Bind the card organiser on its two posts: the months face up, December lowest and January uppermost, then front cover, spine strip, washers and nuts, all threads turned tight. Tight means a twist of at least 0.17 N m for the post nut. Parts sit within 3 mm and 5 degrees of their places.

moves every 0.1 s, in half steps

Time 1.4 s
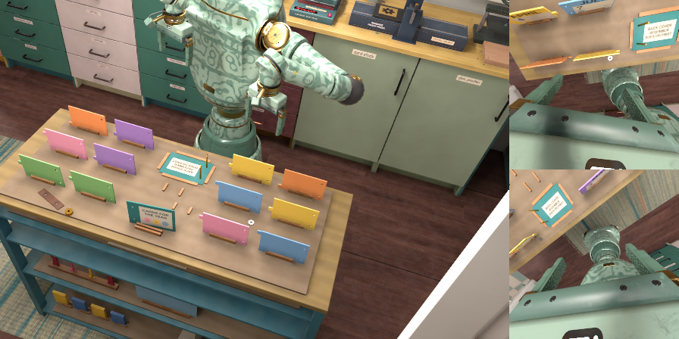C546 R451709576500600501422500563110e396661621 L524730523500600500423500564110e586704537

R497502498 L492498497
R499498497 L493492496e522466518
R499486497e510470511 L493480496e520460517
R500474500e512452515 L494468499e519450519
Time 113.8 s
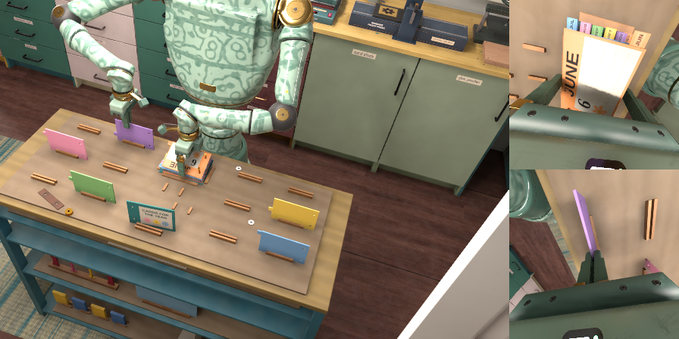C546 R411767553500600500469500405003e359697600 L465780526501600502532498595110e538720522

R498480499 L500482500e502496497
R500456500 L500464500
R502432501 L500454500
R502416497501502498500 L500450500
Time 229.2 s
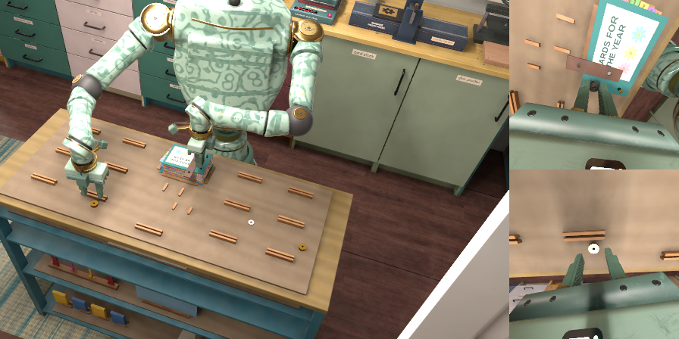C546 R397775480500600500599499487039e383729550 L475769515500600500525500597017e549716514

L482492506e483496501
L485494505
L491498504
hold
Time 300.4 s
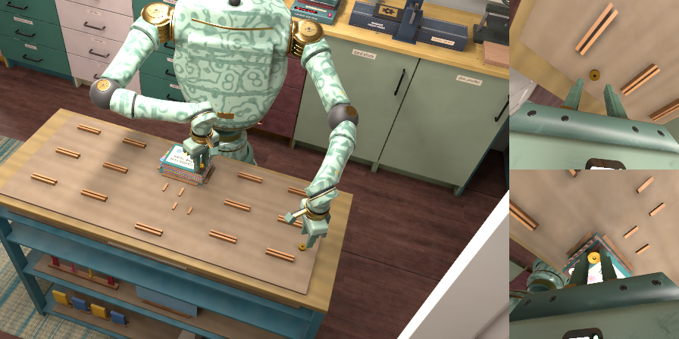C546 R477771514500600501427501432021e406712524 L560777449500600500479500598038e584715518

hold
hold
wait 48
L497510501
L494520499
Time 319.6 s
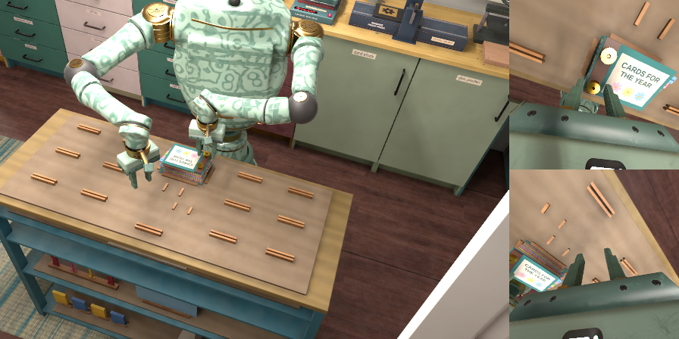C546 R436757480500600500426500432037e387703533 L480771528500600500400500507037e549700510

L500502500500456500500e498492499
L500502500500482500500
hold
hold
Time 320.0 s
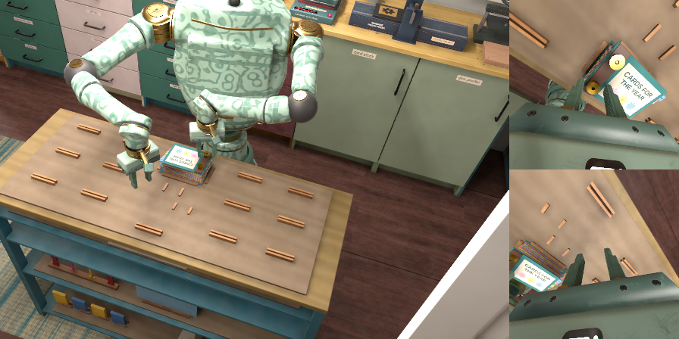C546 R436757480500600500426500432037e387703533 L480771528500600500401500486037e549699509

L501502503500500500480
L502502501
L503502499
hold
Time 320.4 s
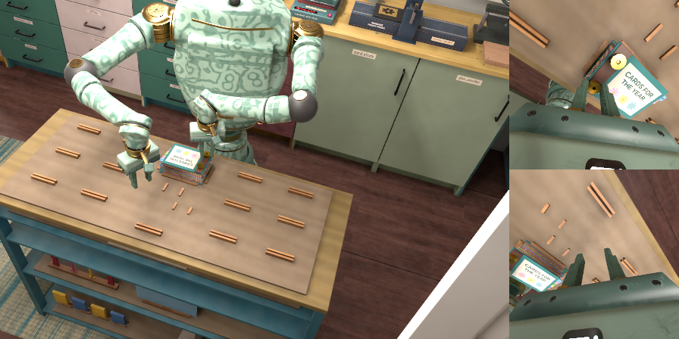C546 R436757480500600500426500432037e387703533 L481771528500600500401500486022e549699509

L501502498500504500500
L501502498500522500500
L500502500499546502500
L500502500499572502500
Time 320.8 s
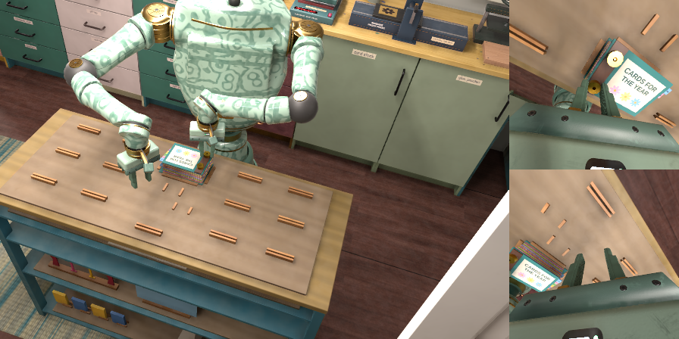C546 R436757480500600500426500432037e387703533 L481771528500600500400500504022e549700510

L500502500500592500500
L500502500502600501500e510524504
L500502500502602501500
L500504500499602502500
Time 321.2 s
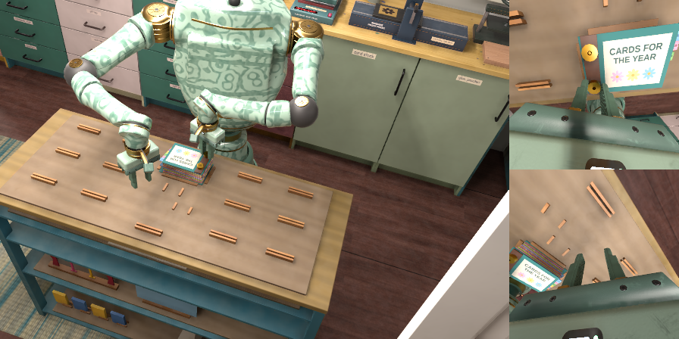C546 R436757480500600500426500432037e387703533 L481771528501600500428500570022e550705510

L499504502501602503500
L497504501502602501500e504524505
L499504502502602501500
L499504502502600501500
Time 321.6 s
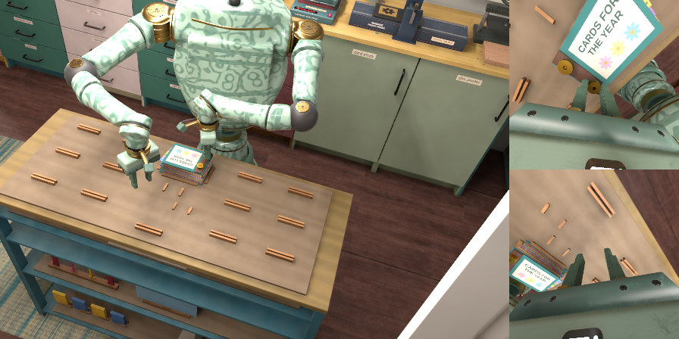C546 R436757480500600500426500432037e387703533 L481771528500600500498500600022e551710511

L499504502502602501500e506524506
L499504502502602501500
L501504503502602501500
L501504503502602501500e504522509
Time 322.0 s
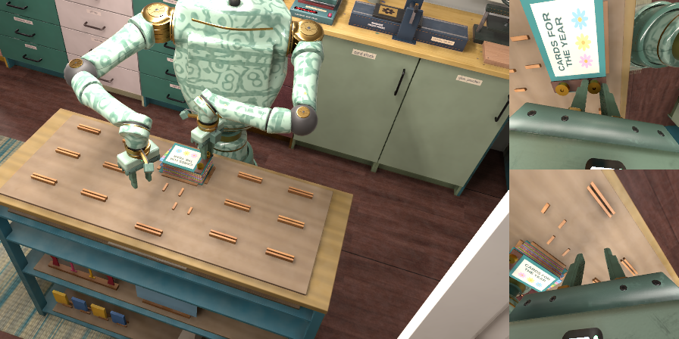C546 R436757480500600500426500432037e387703533 L480771528500600499569501573022e552715513

L501504503503602499500
L501504503503600499500
L501504503502602501500e500522507
L501504503502602501500
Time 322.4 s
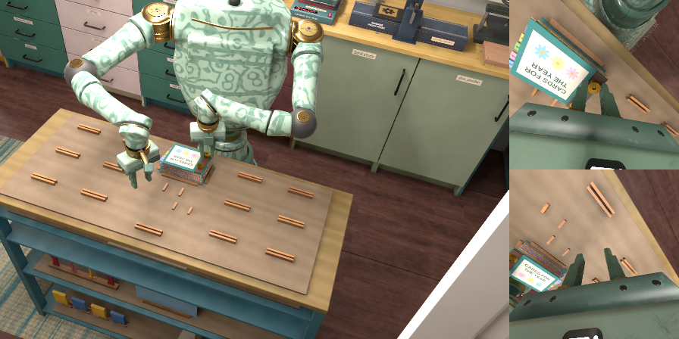C546 R436757480500600500426500432037e387703533 L480771528500600500600500504022e553720515

L502504504500602500500e499522509
L502504504500602500500
L503504502501602498500
L503504502503602499500e500522512
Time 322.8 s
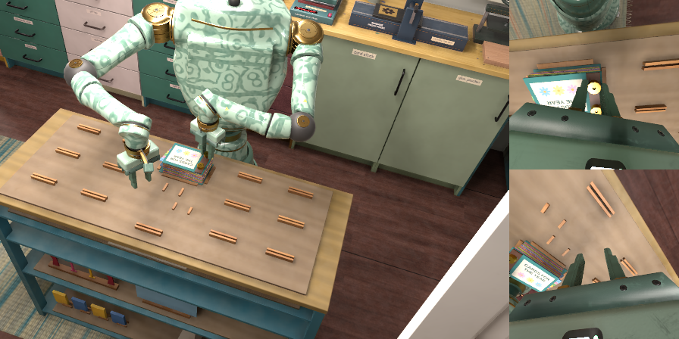C546 R436757480500600500426500432037e387703533 L480771528500600500574500433022e553725517

L503504502502602501500
L502504501500602500500
L502504501500602500500e497522512
L502504501500602500500
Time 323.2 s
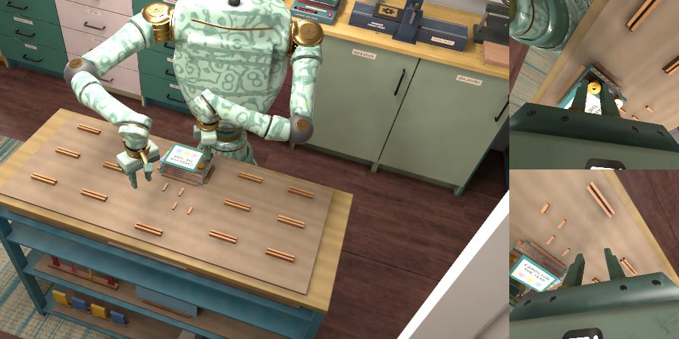C546 R436757480500600500426500432037e387703533 L481771528500600500505500400022e552730520

L502504501502598501500
L502504501502582501500e497518512
L502504501500558500500
L502504501501530498500
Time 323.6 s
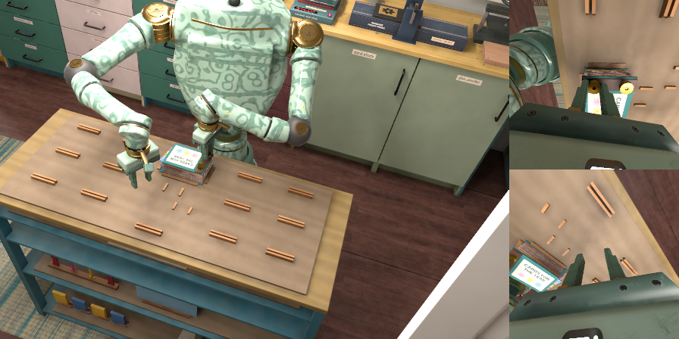C546 R436757480500600500426500432037e387703533 L481771528499600499451499413022e552734523

hold
hold
L502504501502500501500
hold
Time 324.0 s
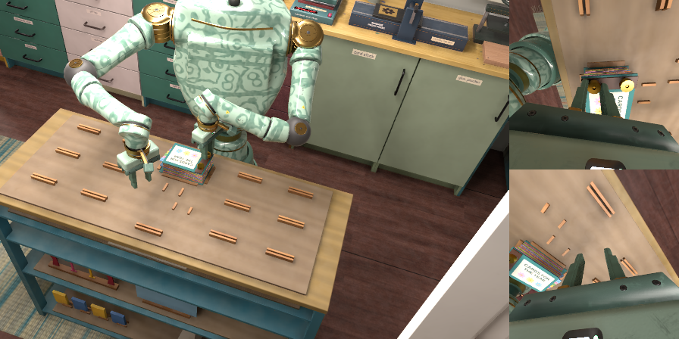C546 R436757480500600500426500432037e387703533 L480771528500600499443499418022e552735523

L502504501501500498514
hold
hold
hold
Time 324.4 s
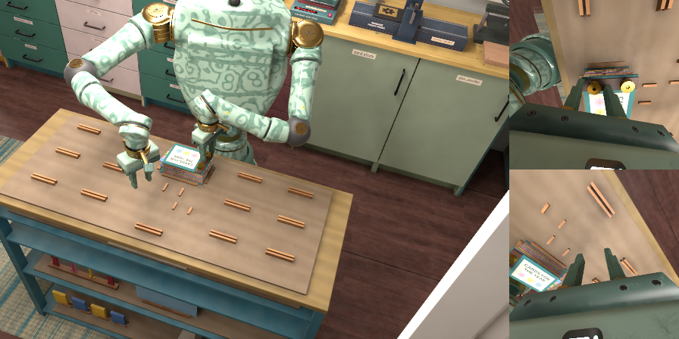C546 R436757480500600500426500432037e387703533 L481772528500600500443500418036e552734523

L500502500500490500500
L500502500500470500500
L502502501500444500500e504486490
L502502501500416500500
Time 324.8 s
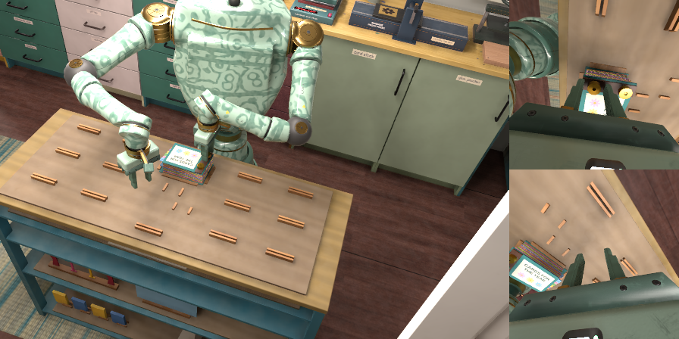C546 R436757480500600500426500432037e387703533 L481772528500600500464500407036e552733522

L499502502500398500500
L499500502498394499500e502474485
L500500500498392499500
L499502502500392500500
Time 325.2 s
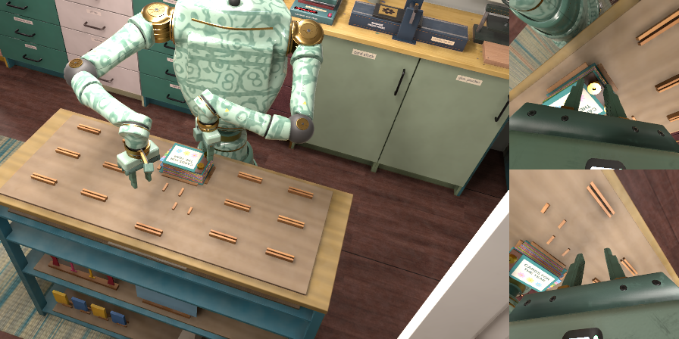C546 R436757480500600500426500432037e387703533 L481771528500600500542500409036e552728518

L499502502500392500500e502474485
L500502500500390500500
L499502502500392500500
L499500502498392499500e497472489
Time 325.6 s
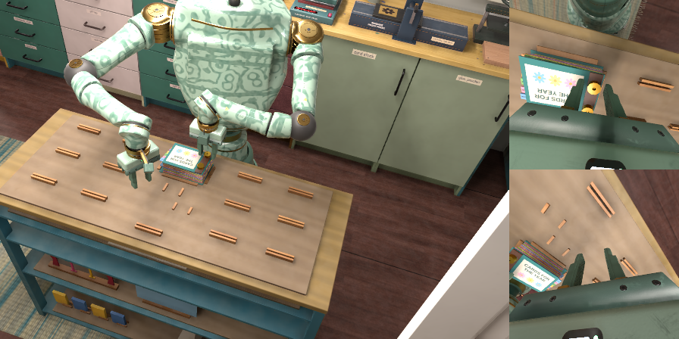C546 R436757480500600500426500432037e387703533 L481772528500600500595500469036e553722516

L499500502498392499500
L499502502500392500500
L500502500500390500500e497474489
L500502500500392500500
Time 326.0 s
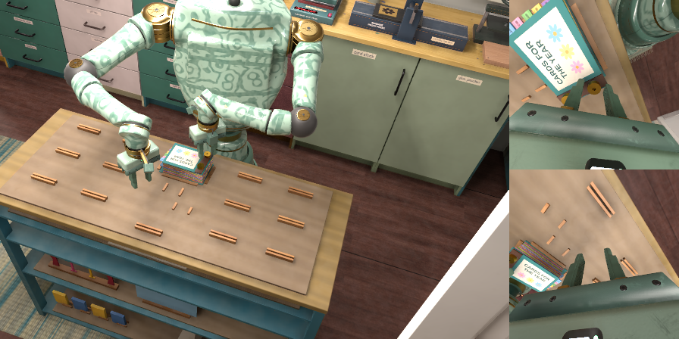C546 R436757480500600500426500432037e387703533 L480772528500600500582500558036e552717514

L500500500500394500500
L500500500500392500500e496472491
L500502500501390498500
L500502500501390498500
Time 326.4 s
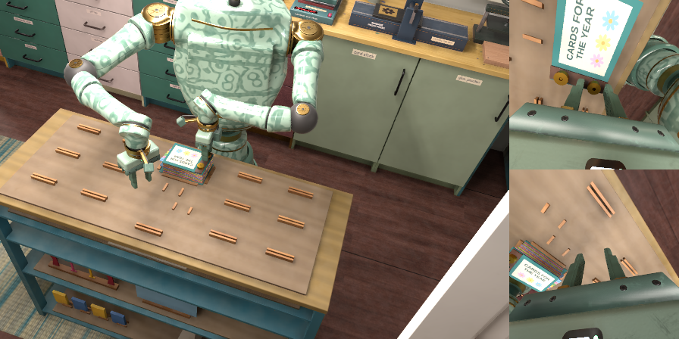C546 R436757480500600500426500432037e387704533 L480772528500600500523500597036e551711512

L500500500500392500500e499476494
L500500500500392500500
L500502500500392500500
L500502500500394500500
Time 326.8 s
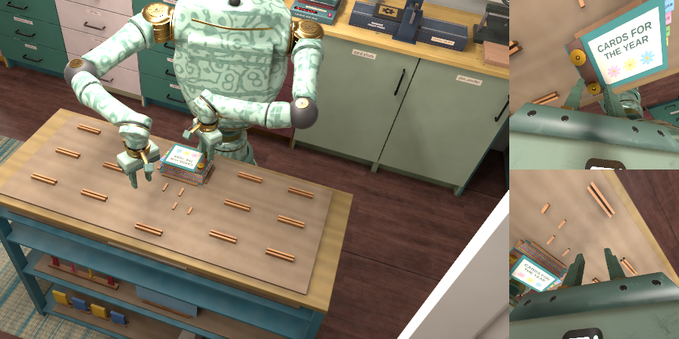C546 R436757480500600500426500432037e387703533 L480772528500600500436500577036e551706510

L500502500500392500500e498476496
L502500501500390500500
L502502501500400500500
L499502502500422500500
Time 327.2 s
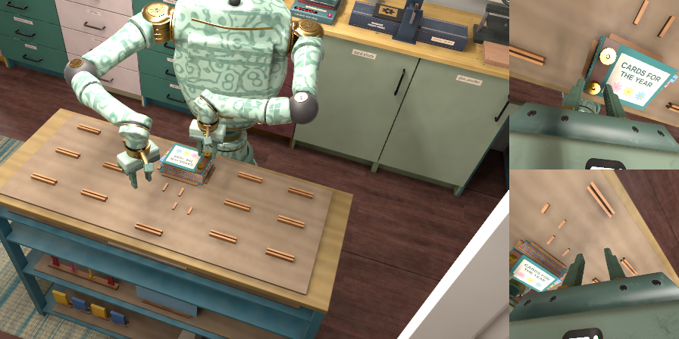C546 R436757480500600500426500432037e387703533 L481772528500600500401500511036e550701510

L500502500500448500500
L500500500500474500500
hold
hold
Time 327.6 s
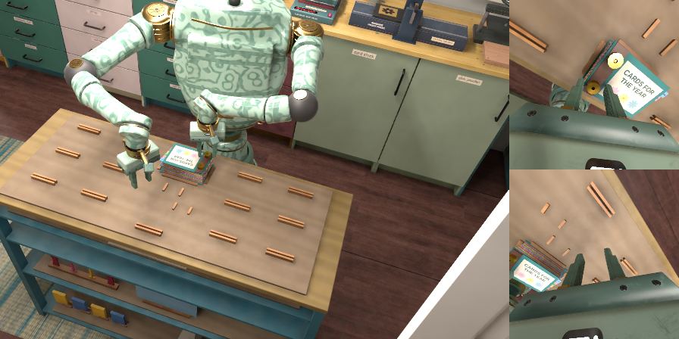C546 R436757480500600500426500432037e387703533 L481771528500600500400500493036e549699509

L502502501500500500481
L504504500
hold
L503504499500504500500e504506500
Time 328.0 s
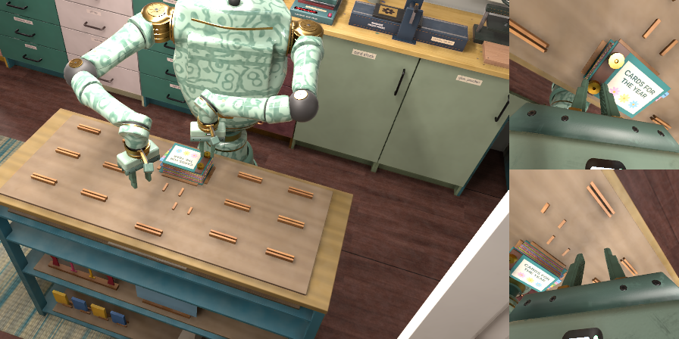C546 R436757480500600500426500432037e387703533 L481771528500600500400500493022e549699509

L502504501500522500500
L502504501500546500495
L502504501500572500500
L502504501500592500500
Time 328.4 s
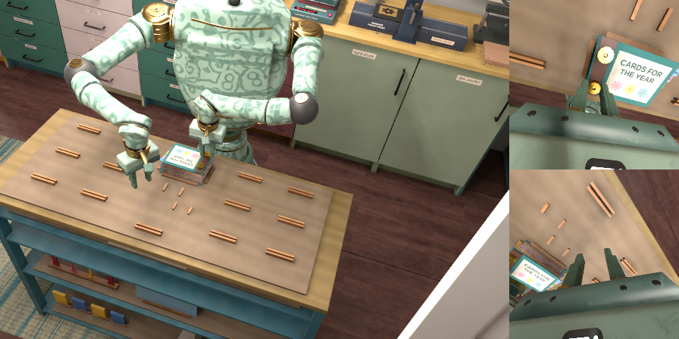C546 R436757480500600500426500432037e387703533 L481771528500600500406500534022e550701510

L502504501500602500500e508524503
L502504501500604500500
L502504501500604500500
L502504501500604500500
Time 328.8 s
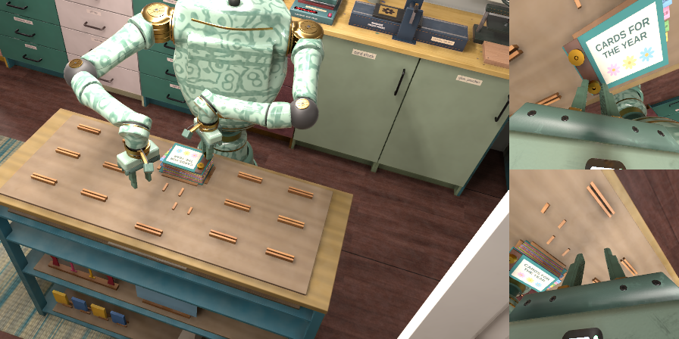C546 R436757480500600500426500432037e387703533 L481771528500600500457500590022e551706510

L502504501500604500500e506524506
L502504501500602500500
L502504501502602501500
L502504501502602501500
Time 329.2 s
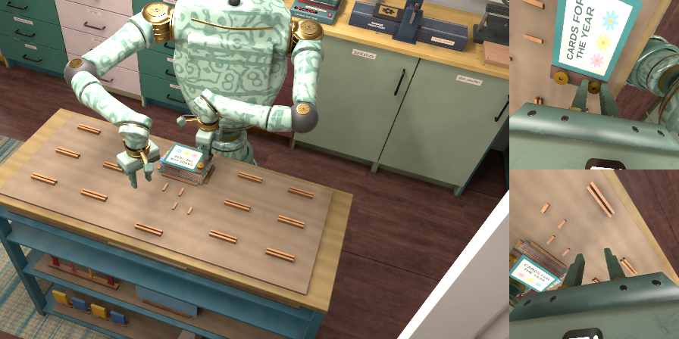C546 R436757480500600500426500432037e387703533 L481771528500600500533500594022e552711512

L502504501500604500500e503524507
L503504502500602500500
L503504502501602498500
L503504502501602498500
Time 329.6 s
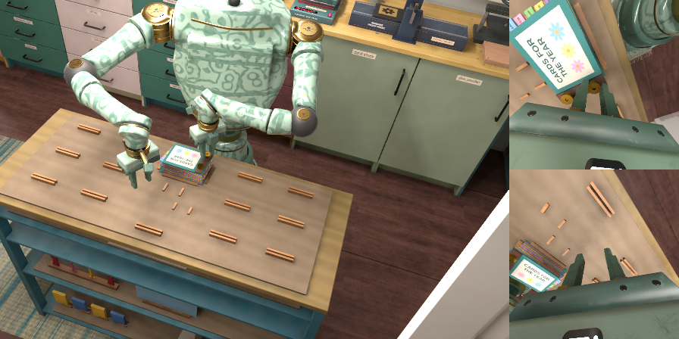C546 R436757480500600500426500432037e387703533 L481771528500600500590500544022e552716513

L503504502500602500500e504524509
L504504500502602501500
L504504500503602499500
L503504502501602498500e499520509
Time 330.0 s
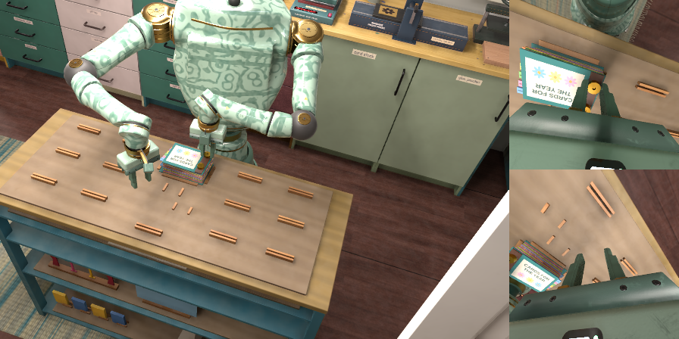C546 R436757480500600500426500432037e387703533 L481771528499600500597501478022e553721515

L503504502500602500500
L504504500500602500500
L504504500500602500500e500522512
L503506502500602500500
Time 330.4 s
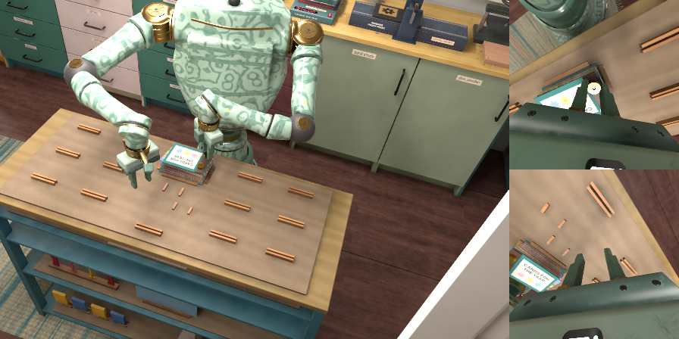C546 R436757480500600500426500432037e387703533 L481771528499600500546500411022e553727518

L503506502501604498500
L503506502501602498500
L503506502500602500500e498524515
L503506502502600501500
